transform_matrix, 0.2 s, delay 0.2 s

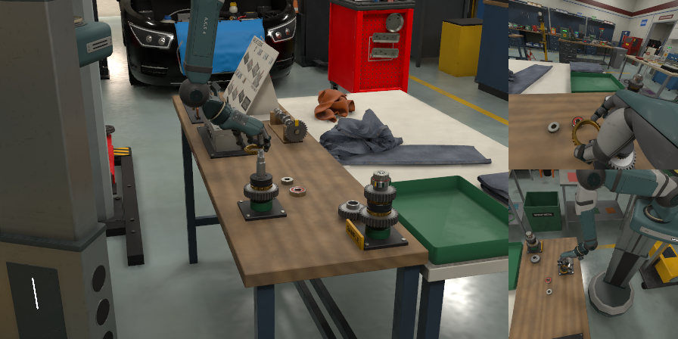R 319 -395 152, 51 -5 -86, -9 -100 0, 33, tips 15 12 125, 14 76 125, 6 44 65. Base. Camera -1202 -833 698, 90 26 -36, 27 -96 -2
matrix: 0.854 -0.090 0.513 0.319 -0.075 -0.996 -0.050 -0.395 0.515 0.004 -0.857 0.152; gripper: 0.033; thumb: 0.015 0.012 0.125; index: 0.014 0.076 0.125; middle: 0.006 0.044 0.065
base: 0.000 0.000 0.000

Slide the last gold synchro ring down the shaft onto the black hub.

matrix: 0.835 -0.226 0.502 0.261 -0.191 -0.974 -0.120 -0.422 0.516 0.005 -0.857 0.202; gripper: 0.019; thumb: 0.015 0.026 0.123; index: 0.016 0.063 0.123; middle: 0.006 0.045 0.063
